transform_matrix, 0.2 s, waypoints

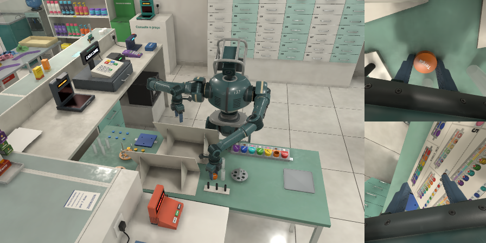R 292 -299 235, -1 1 -100, 78 62 0, 64. L 555 -17 14, 0 0 -100, -90 44 0, 43. Base. Camera 1752 168 1335, -77 -23 -60, -25 97 -6
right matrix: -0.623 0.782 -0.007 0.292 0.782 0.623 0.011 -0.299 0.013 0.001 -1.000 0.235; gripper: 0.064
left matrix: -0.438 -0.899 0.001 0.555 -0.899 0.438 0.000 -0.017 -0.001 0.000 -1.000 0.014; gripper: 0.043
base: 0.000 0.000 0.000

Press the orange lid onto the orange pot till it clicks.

left matrix: -0.437 -0.899 0.001 0.555 -0.899 0.437 0.000 -0.017 -0.001 -0.001 -1.000 0.022; gripper: 0.030
